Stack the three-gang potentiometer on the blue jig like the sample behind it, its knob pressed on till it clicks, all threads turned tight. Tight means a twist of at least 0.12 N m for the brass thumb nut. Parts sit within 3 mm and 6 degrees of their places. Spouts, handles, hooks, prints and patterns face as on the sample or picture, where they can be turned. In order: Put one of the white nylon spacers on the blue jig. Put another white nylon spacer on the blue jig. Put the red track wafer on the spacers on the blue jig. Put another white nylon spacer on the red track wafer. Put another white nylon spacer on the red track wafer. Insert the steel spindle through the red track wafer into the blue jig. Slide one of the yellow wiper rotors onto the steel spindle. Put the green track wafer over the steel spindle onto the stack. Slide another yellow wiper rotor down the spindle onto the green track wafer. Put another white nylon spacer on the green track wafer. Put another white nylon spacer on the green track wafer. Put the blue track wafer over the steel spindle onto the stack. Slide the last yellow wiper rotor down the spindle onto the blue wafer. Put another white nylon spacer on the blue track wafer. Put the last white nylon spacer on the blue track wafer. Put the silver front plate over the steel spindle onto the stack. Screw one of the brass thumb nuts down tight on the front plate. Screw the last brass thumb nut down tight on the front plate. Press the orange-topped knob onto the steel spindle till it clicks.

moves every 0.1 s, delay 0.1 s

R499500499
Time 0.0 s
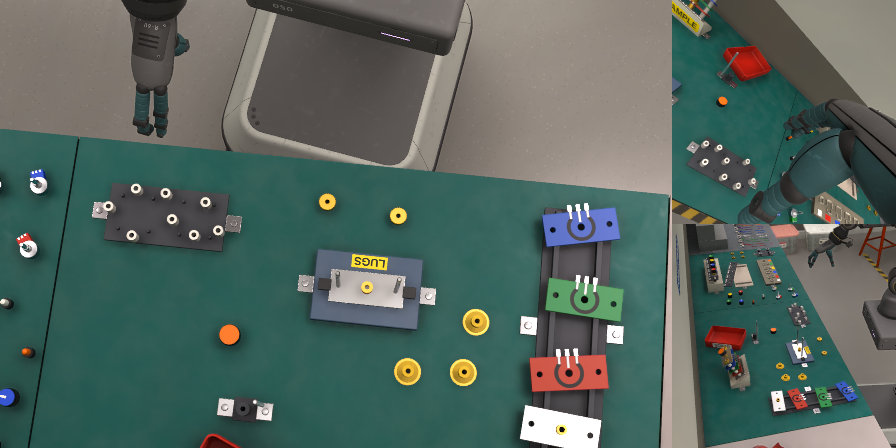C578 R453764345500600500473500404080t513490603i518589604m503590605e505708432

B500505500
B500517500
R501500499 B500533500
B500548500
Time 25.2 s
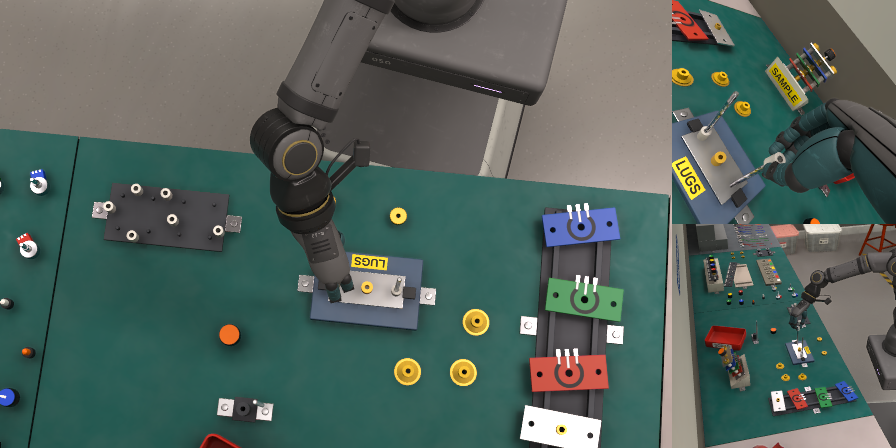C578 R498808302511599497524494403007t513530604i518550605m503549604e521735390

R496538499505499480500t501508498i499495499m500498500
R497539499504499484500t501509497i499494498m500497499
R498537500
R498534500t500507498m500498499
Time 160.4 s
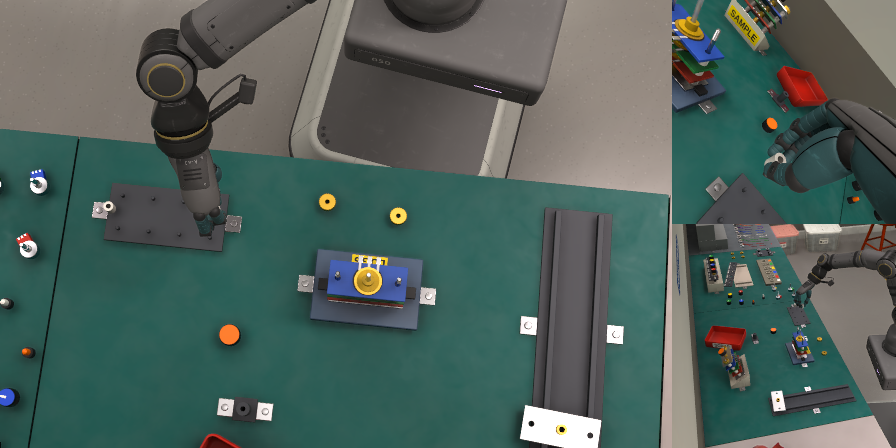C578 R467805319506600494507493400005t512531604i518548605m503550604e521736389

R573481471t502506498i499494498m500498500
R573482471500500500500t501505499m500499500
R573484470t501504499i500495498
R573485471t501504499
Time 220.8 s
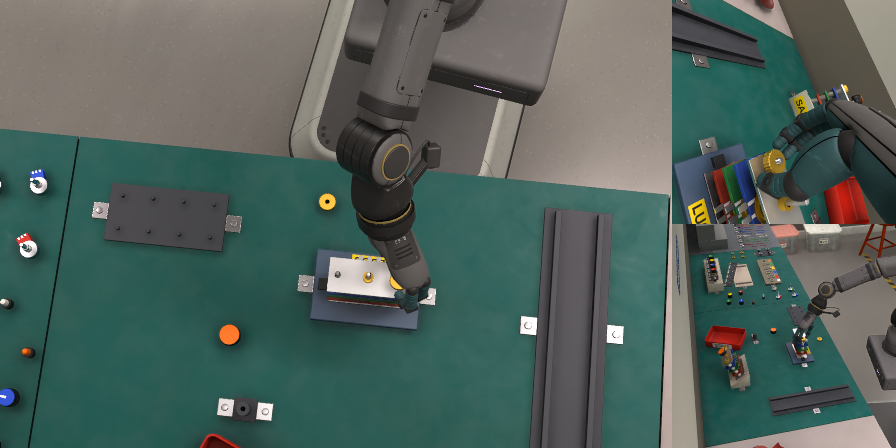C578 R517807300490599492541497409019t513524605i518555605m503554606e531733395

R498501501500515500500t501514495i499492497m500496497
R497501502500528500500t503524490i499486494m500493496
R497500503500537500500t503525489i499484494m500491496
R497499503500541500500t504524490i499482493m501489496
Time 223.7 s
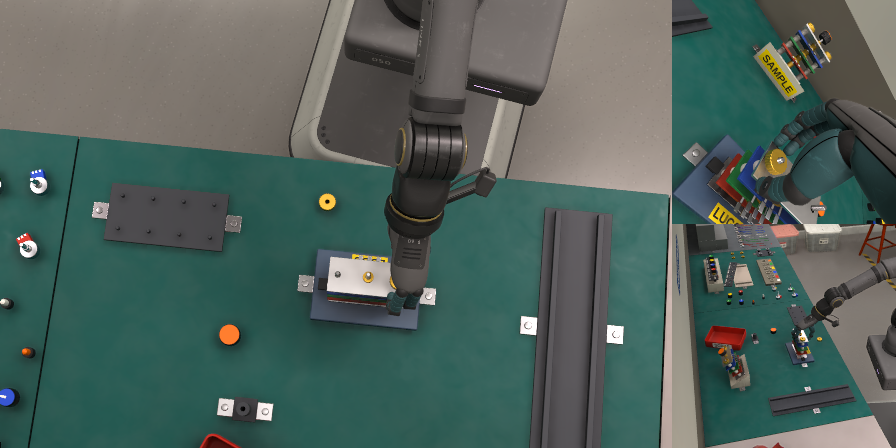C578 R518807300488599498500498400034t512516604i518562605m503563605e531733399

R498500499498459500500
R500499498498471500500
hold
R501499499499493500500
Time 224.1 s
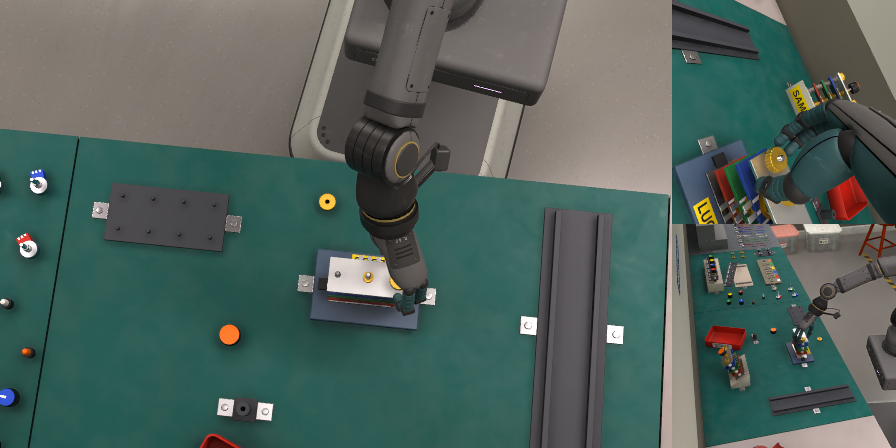C578 R517807300490599493535498407034t512516605i518562605m503562605e530733396

hold
hold
hold
R499500500
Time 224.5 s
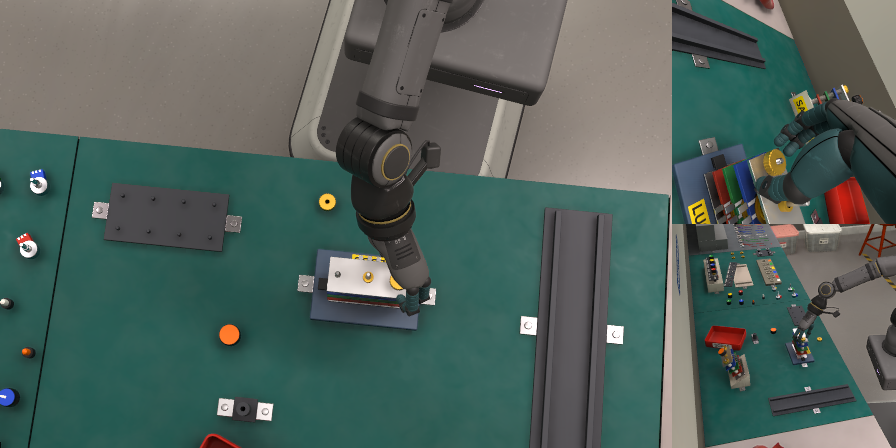C578 R517807300490599492541497409034t512516605i518562605m503562605e530733396

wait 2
Rt500506500i500495500m500495500
R499500500500501500500t500511500i500490500m500489500
Rt500511500i500489500
R499500499500503500500t501508498i499497499m500498499
R498501501500514500500t502515495i499492497m501497498
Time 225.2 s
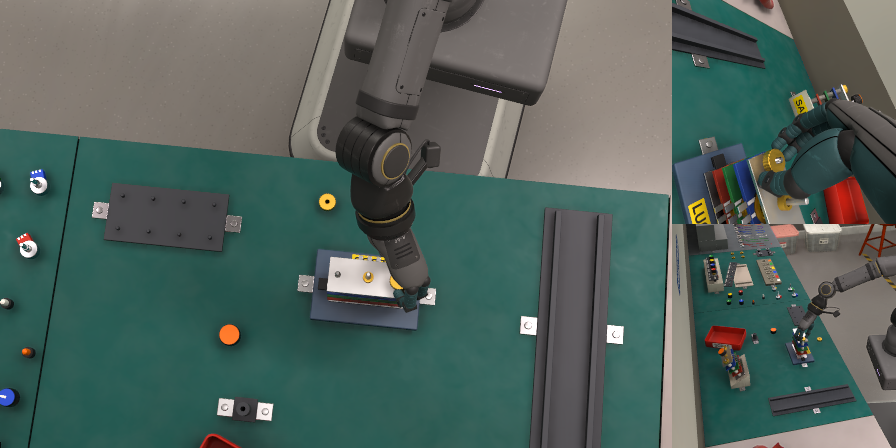C578 R517807300490599492541497409019t512523605i518556605m503555606e530733396

R497501502501528500500t503524489i499486494m501494496
R498500503500538500500t503525489i499483494m501492497
R498499503500542500500t503524490i499481493m500490496
R498499503499543500500t503521491m500488496
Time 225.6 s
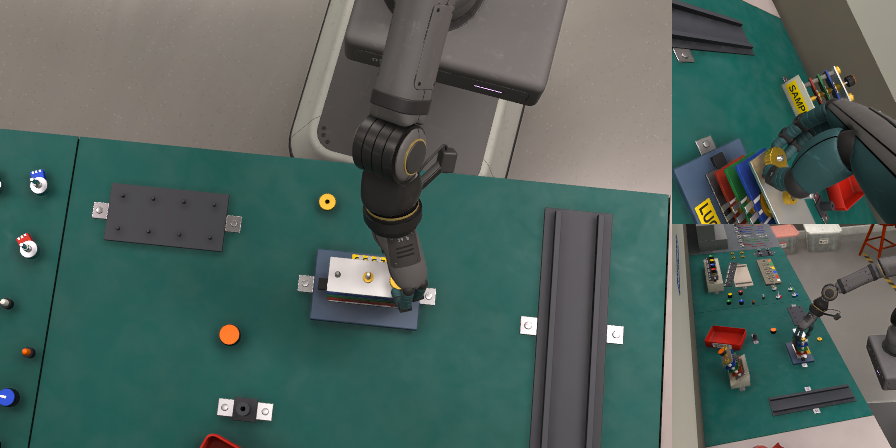C578 R517807300488599496516498401015t511529603i518556605m504556605e531733399

R497499503499544500500
R496500503499547500500t507520491
R496500503499549501500t509520492m501486494
R495501503499545501500
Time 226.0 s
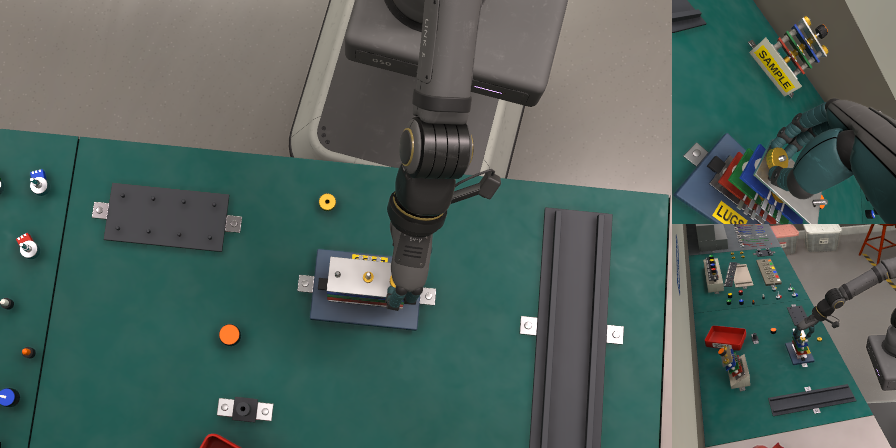C578 R518807300488599501472498404014t507530602i519555605m503558606e532733399

R495501504499532502500
Rt511520492i497483494m499485494
R495501505500509501500
hold
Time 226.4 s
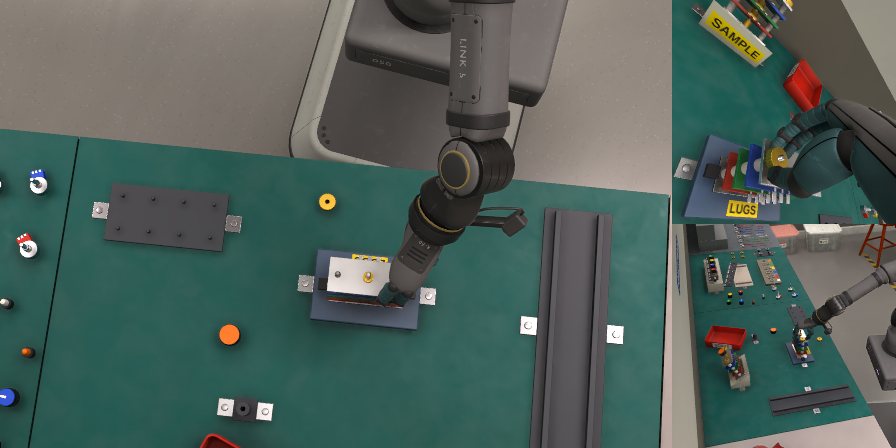C578 R518807300488599503444496417014t508529603i519555605m504557605e535733395

Rt511521491
hold
hold
R497500501t506512496i498490497m501493498
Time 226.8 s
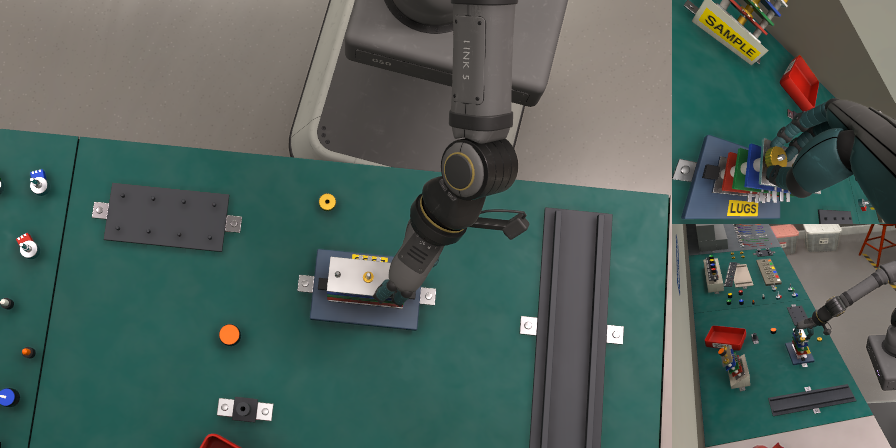C578 R518807300488599503443495418014t509529603i519556605m502556605e535733395

R498499497t500501500i500499500m500499500
R498499496502501500500t500499500i500501500m500501500
R498499497t500499500i500502500m500502500
R498498498t501499500i500503500m500502500
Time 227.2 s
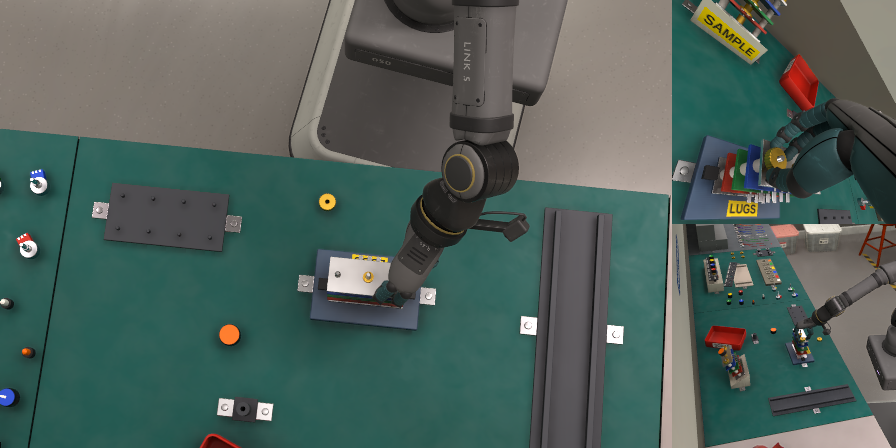C578 R518807299488599504442496418017t508526604i520556605m502557605e535734394

R499496499t501499500i500503500m500503500
R499492499t503492500i499506500m500506500
R500488500t505491500i499504500m501504500
R499489500t505492500i498502500
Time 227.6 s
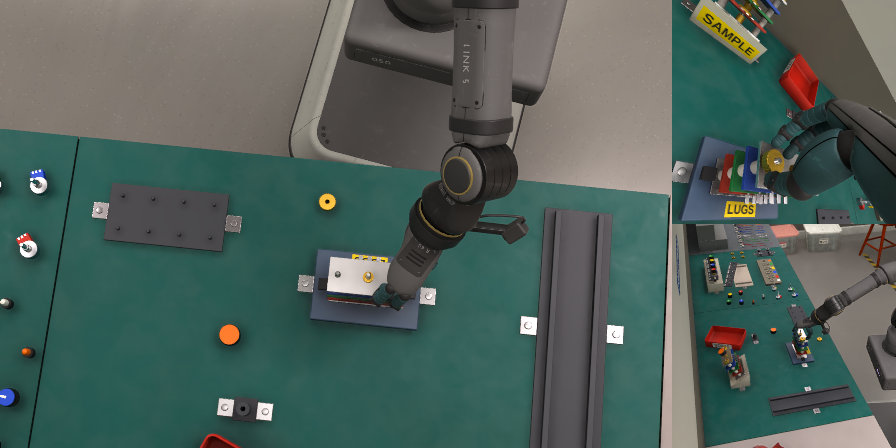C578 R517806299488599504442497418027t509521604i519561605m502561605e535734394

Rt502496500
Ri499500500
Rt500500501
hold
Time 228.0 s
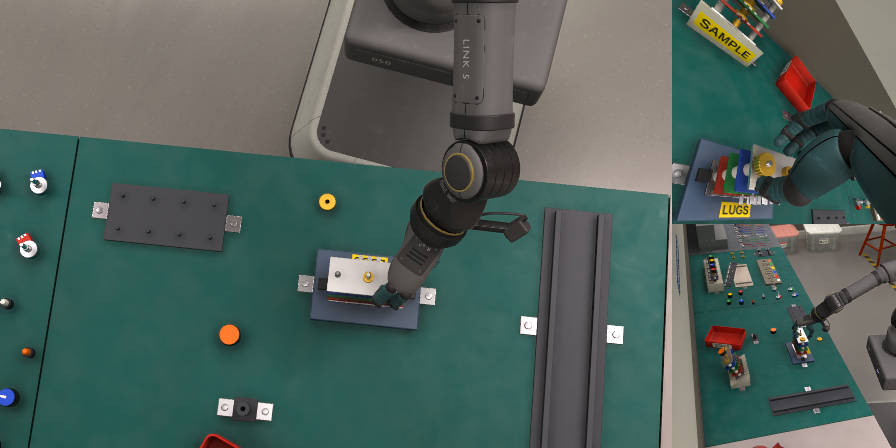C578 R517804299488599504442497418034t512516604i518562605m503562605e535734395

hold
R498488502500499500500
R495478506500496499500
R483477520499487498500
R469486535499477497500
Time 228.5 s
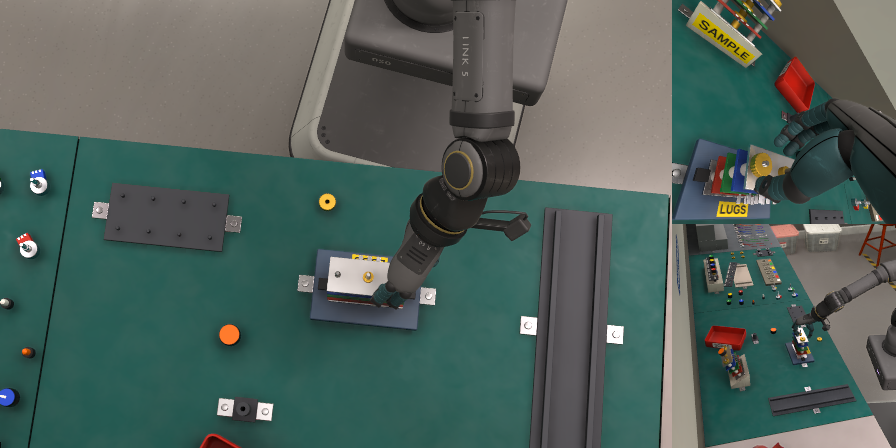C578 R517800300488599504444497417033t512516605i518562605m503562605e533733398

R458503547499470496500
R454518553499465495500e462503558
R454532553500464495500e455509550
R457542550500463495500
